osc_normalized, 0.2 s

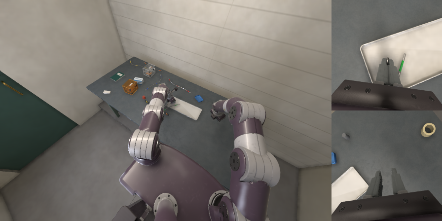R 579 -31 164, 34 -16 -93, -45 -89 0, 26. L 618 381 25, 40 -18 -90, -43 -90 -1, 5. Base. Camera 2 43 906, 45 32 -83, 58 -81 0

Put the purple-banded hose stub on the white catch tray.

[0.000, 0.000, 0.000, 0.000, 0.000, 0.000, 0.45, 0.003, -0.002, 0.001, 0.000, 0.000, 0.000, 0.99, 0.000, 0.000, 0.000]
